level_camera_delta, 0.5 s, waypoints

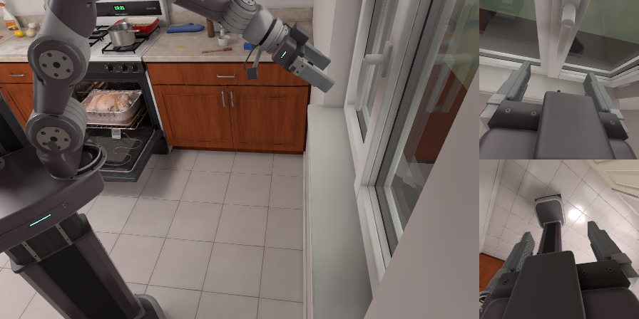R -522 402 68, 0 100 0, -80 0 -59, 94. L 163 319 639, 81 58 -11, -14 0 -99, 94. Camera 1757, -4 66 75, 100 7 0

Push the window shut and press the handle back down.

R500500500500500500500 L499499501500500500500
